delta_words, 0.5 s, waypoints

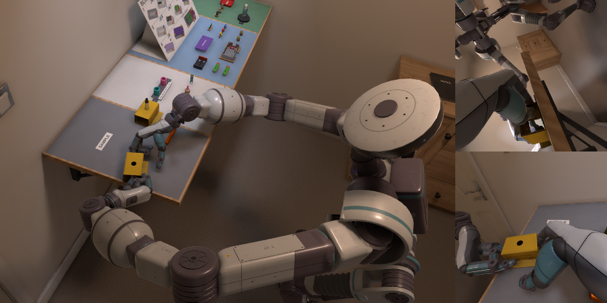R -130 1195 887, -6 73 -68, -98 11 19, 53, tips 22 8 154, 21 108 154, 8 54 93. L -143 1200 819, -4 29 96, -100 3 -5, 0, tips 21 -49 153, 25 -69 155, 9 -56 78. Base. Camera 1222, 11 77 63, 99 -15 0

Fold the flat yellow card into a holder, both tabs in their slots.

R down 12 tipright 2 open 1t500500500i496501500m500500500 L left 2 down 2 away 1 tipaway 0 open 7t500509501i498491499m500501508 B500500500
